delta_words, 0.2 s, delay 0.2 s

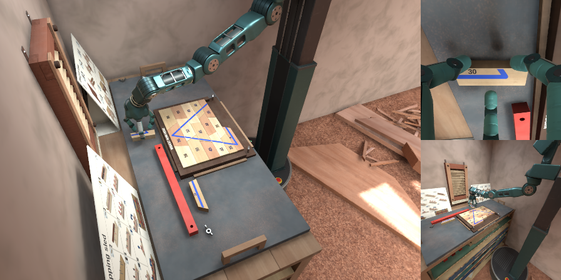R -285 811 836, 0 100 0, 96 0 -28, 56, tips 0 -37 153, 31 18 153, -32 18 153. Base. Camera 872, 0 72 69, 100 -1 0

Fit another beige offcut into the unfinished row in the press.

R left 1 down 14 tipaway 0 open 1t500500500i500500500m500500500 B500500500
